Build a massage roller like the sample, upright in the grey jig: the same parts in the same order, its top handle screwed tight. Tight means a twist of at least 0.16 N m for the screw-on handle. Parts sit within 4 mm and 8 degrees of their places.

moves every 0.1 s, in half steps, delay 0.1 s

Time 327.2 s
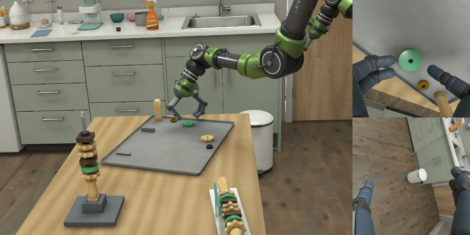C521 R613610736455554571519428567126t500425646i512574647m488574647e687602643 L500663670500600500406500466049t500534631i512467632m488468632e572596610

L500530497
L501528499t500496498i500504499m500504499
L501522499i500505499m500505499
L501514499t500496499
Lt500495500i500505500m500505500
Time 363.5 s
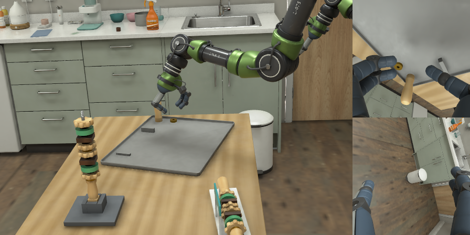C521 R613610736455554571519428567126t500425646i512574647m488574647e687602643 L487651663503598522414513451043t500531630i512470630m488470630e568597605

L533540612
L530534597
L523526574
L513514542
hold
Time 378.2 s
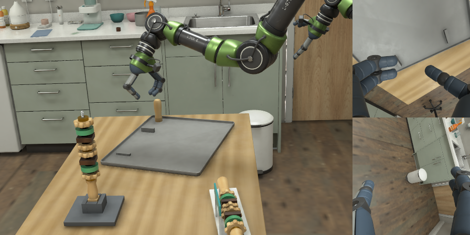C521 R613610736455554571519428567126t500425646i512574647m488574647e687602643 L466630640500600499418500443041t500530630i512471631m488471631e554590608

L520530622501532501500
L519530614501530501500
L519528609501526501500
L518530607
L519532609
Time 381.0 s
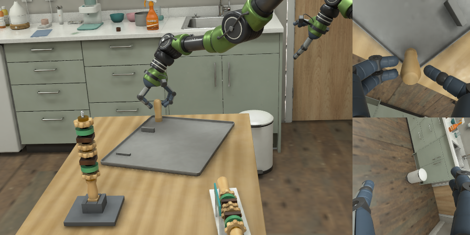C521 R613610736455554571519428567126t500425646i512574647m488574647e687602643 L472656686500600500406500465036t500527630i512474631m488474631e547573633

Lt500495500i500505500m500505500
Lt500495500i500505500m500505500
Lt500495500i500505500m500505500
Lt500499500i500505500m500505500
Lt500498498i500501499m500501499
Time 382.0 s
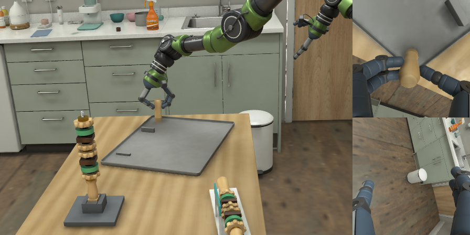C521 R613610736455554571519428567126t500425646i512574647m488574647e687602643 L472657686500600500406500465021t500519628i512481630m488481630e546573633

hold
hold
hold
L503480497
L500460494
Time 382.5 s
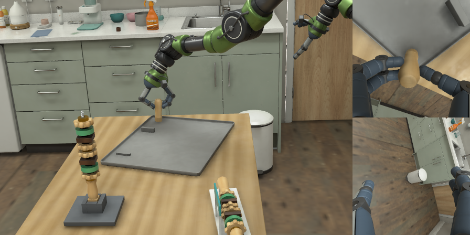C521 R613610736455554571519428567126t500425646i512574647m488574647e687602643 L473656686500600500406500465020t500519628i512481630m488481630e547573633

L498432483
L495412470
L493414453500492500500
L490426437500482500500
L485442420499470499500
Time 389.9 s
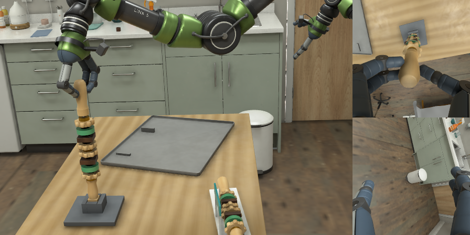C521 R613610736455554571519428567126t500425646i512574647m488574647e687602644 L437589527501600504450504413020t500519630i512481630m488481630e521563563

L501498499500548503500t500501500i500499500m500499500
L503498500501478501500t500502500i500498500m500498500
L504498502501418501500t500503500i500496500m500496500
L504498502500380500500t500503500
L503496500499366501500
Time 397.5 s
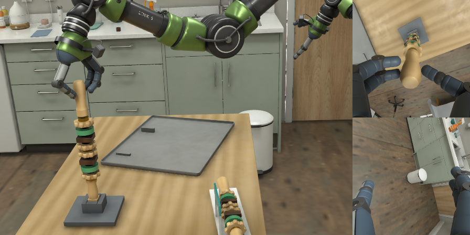C521 R613610736455554571519428567126t500425646i512574647m488574647e687602644 L437589527500600505458505409031t500524630i512476631m488477631e522564562

L503496500497364500500
L504496499497368500500t500496500i500504500m500505500
L504496499497392500500t500495500i500505500
L506496498499430499500t500495500i500505500m500505500
L504496499500504500500t500499500i500502500m500502500
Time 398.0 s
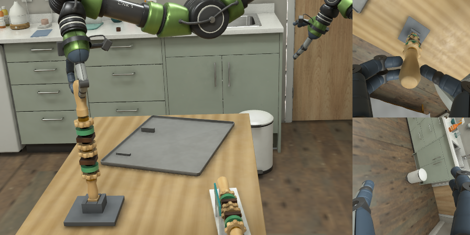C521 R613610736455554571519428567126t500425646i512574647m488574647e687602643 L437589527496600502544504410023t500521630i512480631m488480631e513551563

L501496499500572500500t500498498i500501499m500502498
L503498500500618500500t500495496i500503498m500504497
L503496500500634500500t500492496i500505498m500506497
L504496499499636501500i500505498m500505498
L503496497499632501500t500495498i500504498m500504498
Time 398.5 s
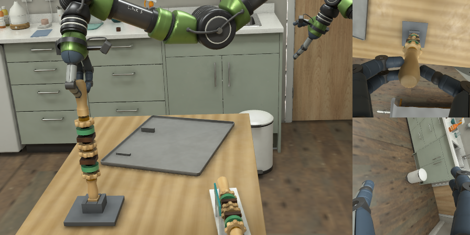C521 R613610736455554571519428567126t500425646i512574647m488574647e687602644 L437589527500600505479505402021t500519628i512481630m488481630e518560563

L503496497500608503500t500499499i500501499m500501499
L501496499500570503500t500501500i500499500m500499500
L504496499500496503500t500503500i500498500m500498500
L504496502500428500500t500503500i500497500m500497500
L504498502500384500500
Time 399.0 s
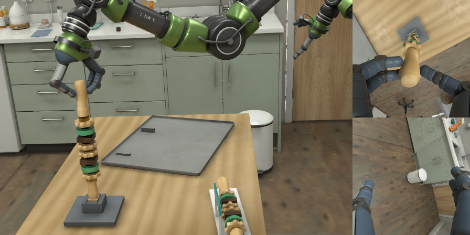C521 R613610736455554571519428567126t500425646i512574647m488574647e687602644 L437589526501600504435504424025t500521629i512479630m488480630e524566561

L503498500500368500500
L504496499499364501500
L504496499497368500500t500497501i500504500m500504500
L506496498497392500500t500496501i500505500m500505500
L506496498499430499500i500505500
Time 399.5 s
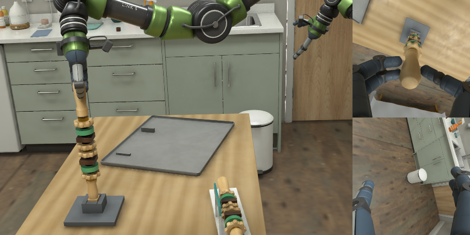C521 R613610736455554571519428567126t500425646i512574647m488574647e687602644 L437589527497600503527504404025t500522629i512479631m488479630e516556563

L504496499500504500500t500499500i500500499m500501500
L503496500500572500500t500496498i500501499m500502499
L503498500500616500500t500493496i500503498m500504498
L503496500500632500500t500493495i500505498m500505497
L503496497499636501500t500493496i500507498m500506497
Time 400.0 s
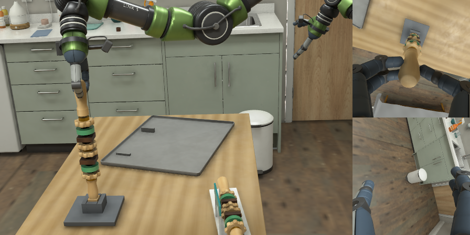C521 R613610736455554571519428567126t500425646i512574647m488574647e687602644 L437589527498600505500505400021t500519629i512481630m488481630e517557563

L503496497499632501500t500495497i500505498m500505498
L503496497497608503500t500498500i500501500m500501500
L501496499500570503500t500501500i500499500m500499500
L503496500500496503500t500502500i500497500m500497500
L504496502501428501500t500503500i500496500m500496500
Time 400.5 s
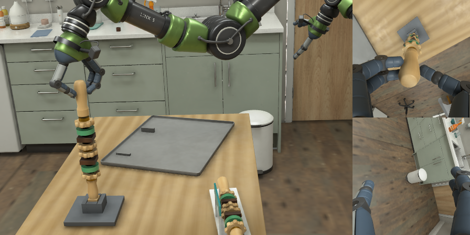C521 R613610736455554571519428567126t500425646i512574647m488574647e687602644 L436589526502600504429504430023t500520629i512480630m488480631e524566561

L504496502500384500500t500503500
L504498499500368500500i500499500
L504496499497364500500
L504496499497368500500t500496500i500504500m500504500
L504496499497392500500i500505500m500505500
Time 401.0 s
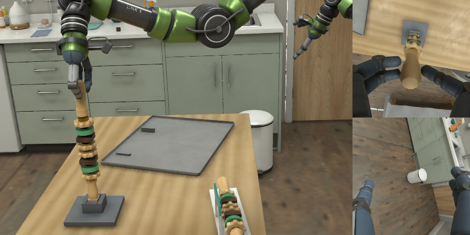C521 R613610736455554571519428567126t500425646i512574647m488574647e687602644 L437589527497600504508504400029t500523629i512477630m488477631e518559563

L506496498499430499500t500496500i500505500m500505500
L504496499500504500500t500500501i500499500m500501500
L503496500500572500500t500497498i500501499m500502498
L503498500500616500500t500494496i500503498m500504497
L504496499500632500500t500492496i500506498m500505498
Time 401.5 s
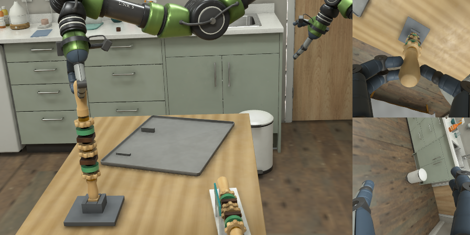C521 R613610736455554571519428567126t500425646i512574647m488574647e687602643 L436589527497600504520504402022t500520629i512480630m488481630e515554563

L503496497499636501500t500494497
L503496497499632501500t500495498i500504498m500503499
L501496499500608503500t500499499i500501499m500501499
L503496497500570503500t500501500i500499500m500499500
L504496499500496503500t500503500i500498500m500498500
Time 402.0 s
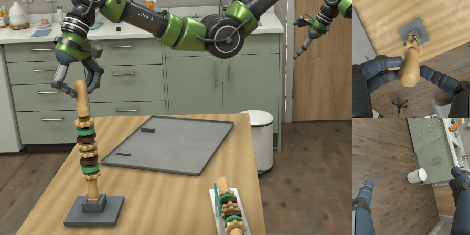C521 R613610736455554571519428567126t500425646i512574647m488574647e687602644 L436589527502600504433504426022t500519628i512480630m488481630e523566562

L506496500500428500500t500503500i500497500m500497500
L504498502500384500500
L504498502500368500500
L503498500497364500500
L504496499497368500500t500497501i500504500m500504500
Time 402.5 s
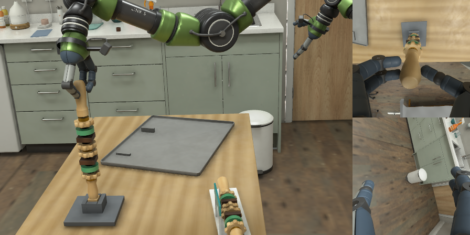C521 R613610736455554571519428567126t500425646i512574647m488574647e687602644 L437590527498600505498505400028t500523629i512477630m488478630e518559563

L506494498497392500500t500496501i500505500
L506494498497430500500i500505500m500504500
L504496499500504500500t500499500i500499500m500500501
L503496500500572500500t500497498i500501499m500502499
L503498500500616500500t500494496i500503498m500504498
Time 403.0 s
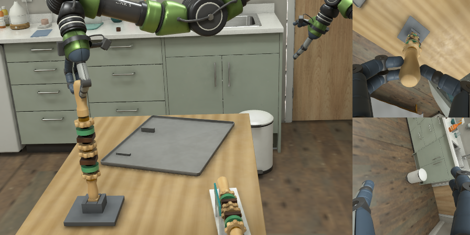C521 R613610736455554571519428567126t500425646i512574647m488574647e687602643 L437589527496600503537504407023t500521630i512480631m488480631e513551563

L503498500500632500500t500493495i500506497m500506497
L503498497500636500500t500494497
L503496497499632501500t500495498i500505498m500504498
L503496497500608503500t500499500i500501500m500501500
L501496499500570503500t500501500i500499500m500499500
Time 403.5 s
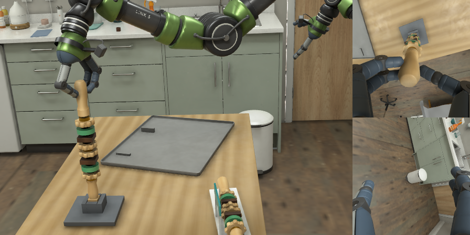C521 R613610736455554571519428567126t500425646i512574647m488574647e687602644 L437589527501600505443505418021t500519628i512480630m488481630e522564562

L503496500500496503500t500502500i500497500m500497500
L504496502500428500500t500503500i500497500m500496500
L504498502500384500500
L504498502499368501500i500499500
L504496499497364500500
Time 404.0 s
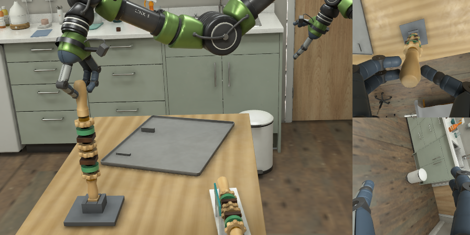C521 R613610736455554571519428567126t500425646i512574647m488574647e687602644 L437589527500600505467505406028t500523629i512477630m488477630e521564562

L504496499497368500500t500497500i500504500m500504500
L506494498499392499500t500496500i500505500m500505500
L506496498499422499500m500505500
L504496499499458499500t500501500i500502500m500501500
L504496499500482500500t500498499m500502499
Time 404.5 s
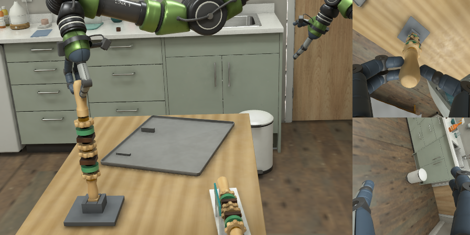C521 R613610736455554571519428567126t500425646i512574647m488574647e687602643 L437589527497600502547504412023t500520629i512481630m488480631e513550562

Lt500494497i500502499m500504498
Lt500492496i500504498m500505497
hold
Lt500493497i500505498m500506498
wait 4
L504496499500546500500
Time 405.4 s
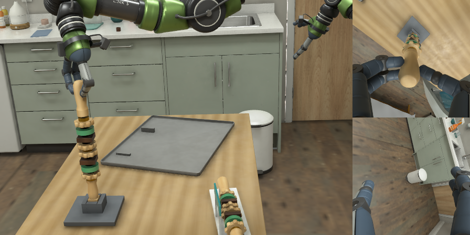C521 R613610736455554571519428567126t500425646i512574647m488574647e687602644 L437589527496600502551504414021t500519628i512481630m488481631e512549562

L503496500500592500500
L504496499499626501500
L504494499499634501500
L504496499499636501500
L503496497499632501500t500495498i500504498m500505498
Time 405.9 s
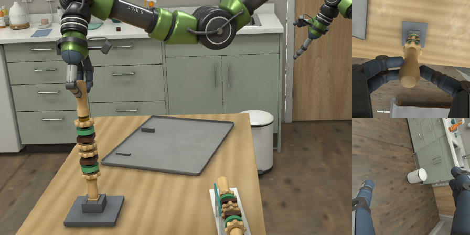C521 R613610736455554571519428567126t500425646i512574647m488574647e687602644 L437589527499600505479505402021t500519628i512481630m488481631e519560563

L501496499499608501500t500498499i500501499m500502499
L503494497500568503500t500501500i500499500m500499500
L503496500500496503500t500502500i500498500m500498500
L506496500501428501500t500503500i500497500m500497500
L504498502500384500500t500503500i500497500m500497500
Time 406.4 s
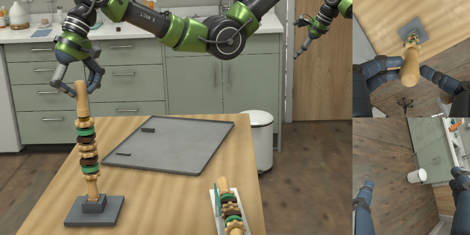C521 R613610736455554571519428567126t500425646i512574647m488574647e687602644 L437589526501600504435504424024t500521629i512480631m488479631e524566561

L504498502500368500500
L504496499499364499500
L504496499499368499500t500496501i500504500m500505500
L506496498497392500500i500505500
L506496498497430500500t500495500i500505500m500506499
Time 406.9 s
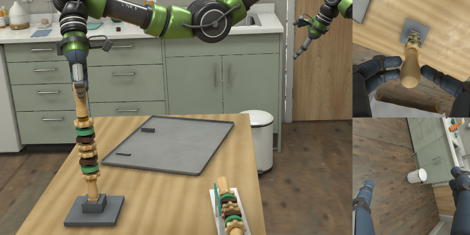C521 R613610736455554571519428567126t500425646i512574647m488574647e687602644 L437589527497600504527505404025t500521630i512479631m488479631e516556563

L504496499499504499500t500499499i500501500m500501499
L503496500500572500500t500496497i500501499m500503498
L503498500500616500500t500493496i500503498m500505497
L504496499500632500500t500493496i500505497m500506497
L503496497499636501500t500493497m500506498
